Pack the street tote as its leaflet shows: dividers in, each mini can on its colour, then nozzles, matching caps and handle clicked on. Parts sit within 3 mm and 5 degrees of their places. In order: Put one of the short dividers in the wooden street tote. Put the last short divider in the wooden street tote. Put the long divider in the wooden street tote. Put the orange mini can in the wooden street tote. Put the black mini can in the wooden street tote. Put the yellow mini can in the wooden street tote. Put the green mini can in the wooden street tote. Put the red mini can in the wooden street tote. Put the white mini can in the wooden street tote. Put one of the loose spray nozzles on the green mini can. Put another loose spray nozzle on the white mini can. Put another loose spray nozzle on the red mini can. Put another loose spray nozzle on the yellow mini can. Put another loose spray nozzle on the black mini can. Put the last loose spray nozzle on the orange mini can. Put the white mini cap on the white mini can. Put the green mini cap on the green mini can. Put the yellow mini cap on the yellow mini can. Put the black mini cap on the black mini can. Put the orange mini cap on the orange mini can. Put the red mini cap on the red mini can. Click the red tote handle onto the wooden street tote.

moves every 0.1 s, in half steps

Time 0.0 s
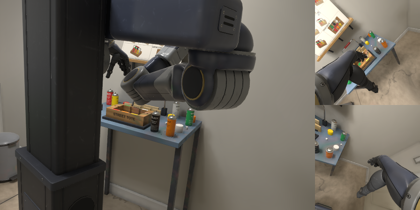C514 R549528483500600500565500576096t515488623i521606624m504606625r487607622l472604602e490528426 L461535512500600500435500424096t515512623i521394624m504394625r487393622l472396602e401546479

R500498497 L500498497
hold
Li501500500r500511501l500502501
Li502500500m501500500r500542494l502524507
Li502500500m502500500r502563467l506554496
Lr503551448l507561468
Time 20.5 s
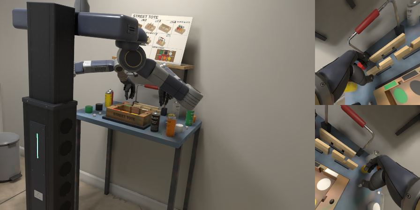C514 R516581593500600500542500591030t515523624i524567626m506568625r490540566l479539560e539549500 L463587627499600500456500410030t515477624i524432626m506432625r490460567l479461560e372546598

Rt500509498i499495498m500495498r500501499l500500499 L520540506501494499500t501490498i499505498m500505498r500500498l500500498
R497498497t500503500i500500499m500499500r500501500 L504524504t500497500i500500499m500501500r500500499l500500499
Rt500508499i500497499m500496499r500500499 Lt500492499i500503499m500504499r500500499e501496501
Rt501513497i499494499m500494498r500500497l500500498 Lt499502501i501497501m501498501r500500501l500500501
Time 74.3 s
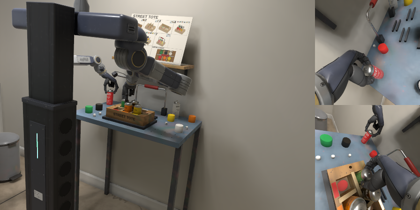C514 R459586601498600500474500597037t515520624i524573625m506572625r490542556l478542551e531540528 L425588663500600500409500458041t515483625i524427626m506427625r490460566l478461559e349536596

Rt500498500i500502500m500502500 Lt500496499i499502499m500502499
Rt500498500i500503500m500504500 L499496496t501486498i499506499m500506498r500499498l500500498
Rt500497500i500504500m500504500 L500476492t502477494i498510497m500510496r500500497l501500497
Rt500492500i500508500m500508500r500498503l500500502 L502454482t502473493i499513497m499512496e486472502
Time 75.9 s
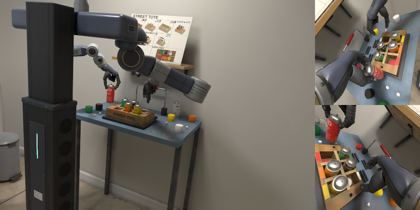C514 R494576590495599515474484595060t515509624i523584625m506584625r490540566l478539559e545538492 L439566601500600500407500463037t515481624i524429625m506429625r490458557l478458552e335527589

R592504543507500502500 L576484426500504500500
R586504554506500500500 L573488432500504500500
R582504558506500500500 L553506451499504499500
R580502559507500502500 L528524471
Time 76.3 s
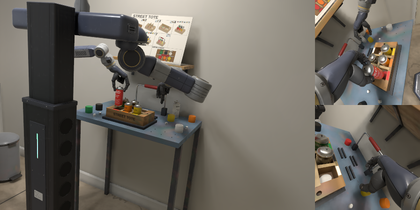C514 R514577602493598520475479595060t515509624i523584625m506584625r490540566l478539559e545538492 L452567588500600500406500465037t515481624i524429625m506429625r490458556l478458551e351526599

R577502559508500500500e495502535 L509520486
R579504558507500499500
R579502558507500499500
R575504553506500500500
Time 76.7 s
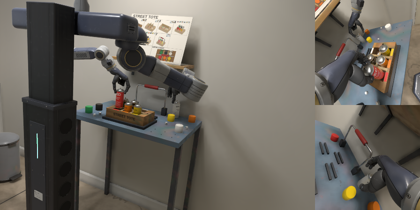C514 R532578616493597524475475593060t515509624i523585625m506584625r490540566l478539559e543539501 L453569587500600500406500465037t515481624i524429625m506429625r490458556l478458551e353528600

R558508541506500500500
R537510525
R518508510 L499498499
hold
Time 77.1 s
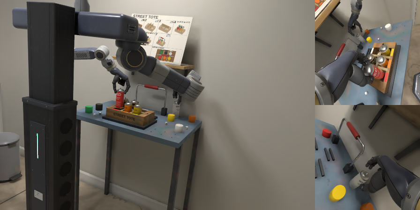C514 R539580621492596526475473593060t515509624i523585625m506584625r490540566l478539559e541541508 L453569587500600500406500465037t515481624i524429625m506429625r490458556l478458551e353528600

R499498499
hold
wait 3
L497498500
R496496498
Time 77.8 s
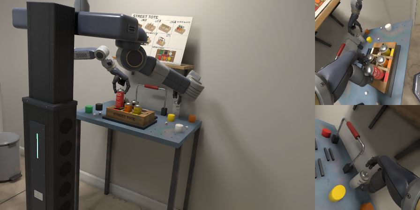C514 R539580621493596526475473593060t515509624i523585625m506584625r490540566l478539559e541541508 L453569588500600500406500465037t515481624i524429625m506429625r490458556l478458551e353528599

hold
hold
hold
R504514513 L497502497501500499500
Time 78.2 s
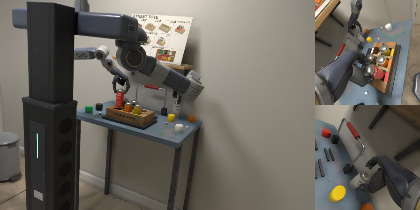C514 R539580622493596526475473593060t515509624i523585625m506584625r490540566l478539559e541540508 L453569588500600500406500465037t515481624i524429625m506429625r490458556l478458551e353528599

R508530529t500504500i500496500m500496500e485504536 L494508497503500497500
R502538523500502500500t500505500i500495500m500495500e486508529 L496522498
R501534510t500505500i500495500m500495500e488514514 L497538497e493520493
R500520500t500504500i500495500m500495500e490512507 L499554499e492528488
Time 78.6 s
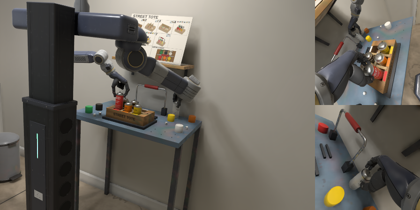C514 R540588626493596526476473593050t515514624i523580625m506579625r490540566l478539559e538543513 L453576588501600501406502465037t515481624i524429625m506429625r490458556l478458551e351531598

Rt500504500i500495500m500495500e496504504 L499562499e492534486
Rt500504500i500495500m500495500 L499550496e495530489
R499500499t500504500i500495500m500495500 L499534496t501480496i498511498m501510497r500499500e496520493
Rt500499500i500496500m500500501 L499516499t500493499i499504499m500503499r500499500
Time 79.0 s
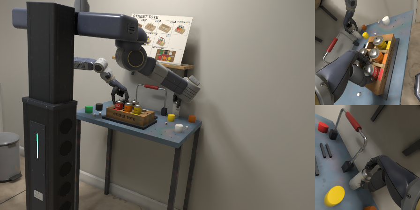C514 R540588626493596526475473593043t515517624i523574625m506574625r490540566l478539559e538543513 L453586587502600501406502466037t514481624i524429626m506429626r490457556l478458551e350537595

Rt500500499i501500500m500499500 L497504500t500501500i500499500m500499500r500501500
Rt501510499i500497500m500496499r500500499l501500499 L497502500500500500500t500502500i500498500m499498500r500501500
R499494496t501521496i499492498m500491497r500500497l501500497 L499502499t500503500i500497500m500497500
R497472494t502527494i498488497m499487496 Lt500504500i500496500m500496500
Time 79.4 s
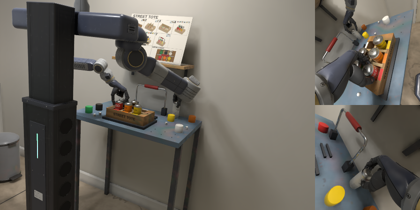C514 R540587626493596526476473593039t515519624i524573625m506574625r490540564l479539557e538543513 L453586588502600501406502465043t514484624i524426626m505426626r490458556l478458551e350538595

R498448486t502525494i499488497r500500497 Lt500508500i500490500m500491500r500500503l500501503
R496436457t502525494i499487497m500486496r500500497l501500498e525476460 L497494497t501505500i500492500r500501504
R495434428m500487496l501501498e531478430 L497486497t501502500i500495500m501495500r500501507l501502506
R496438411t502526493r500500497l500501498e527484417 L499468496l501501503
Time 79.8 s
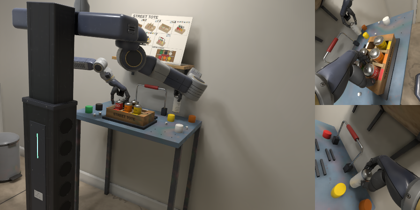C514 R540574615493596527476473593038t515519624i524572625m506572625r490540561l479540555e543539503 L453584588502600501406502465057t515489625i524418626m506418626r490459562l478460555e350537595

R493444405r500501497l500500498e518488414 L496452498t500494500i500504500m501505500r500501506l501501505
R487446408e513486417 L473448506500496500500t500487500i500512500m500513500
R476446410r500501497l500501498e507486420 L444458514500490500500i500512500
R455448419e502486429 L424492519500486497500t500489500i500511500m500506500l500500501
